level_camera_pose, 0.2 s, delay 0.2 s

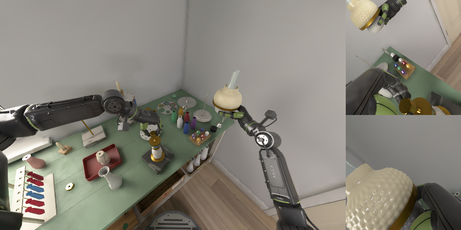R 258 376 452, -82 11 57, 57 0 82, 72, tips 15 5 124, 23 91 126, 5 93 125, -10 43 56, -22 41 51. L -90 421 329, 1 100 0, -94 0 -34, 21, tips 15 -27 124, 24 -63 126, 6 -63 125, -10 -43 56, -22 -42 51. Base. Head 1 43. Camera 667, 0 68 73, 100 0 0
R565594363418511557557500582072t500500500i500500500m500500500r500500500l500500500 L477605332501600500406500466021t500500500i500500500m500500500r500500500l500500500 B500500500 E500500

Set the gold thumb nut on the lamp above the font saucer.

R565593363418511557557500582057t506555483i497469497m502469493r499499500 L478612333501600500406500465006t501487497i499508498m500506498r500501500l501501501
